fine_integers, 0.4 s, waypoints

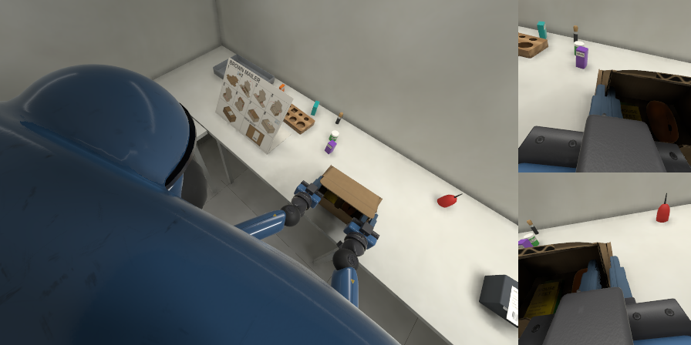R 528 -112 115, 98 0 -21, 0 -100 0, 18. L 529 107 115, 98 -1 -21, -1 -100 0, 2. Base. Camera 80 44 841, 37 33 -87, 66 -75 0
52819,-11241,11520,24387,-1,19718,1782,52909,10655,11502,24453,-126,19689,181,0,0,0

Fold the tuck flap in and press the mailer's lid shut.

46011,-10402,14110,23762,3650,18998,2582,52924,10673,11544,24408,-92,19722,0,13,-1,0
